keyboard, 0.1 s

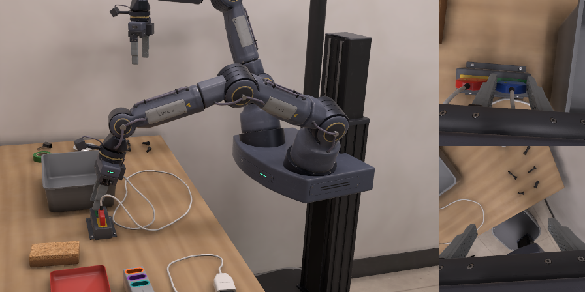R -253 363 1932, 0 100 0, 16 0 99, 110. L -306 648 1400, -31 95 -10, -29 0 96, 45. Camera 710, 1 33 94, 100 -3 0

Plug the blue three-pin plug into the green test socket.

L> x10
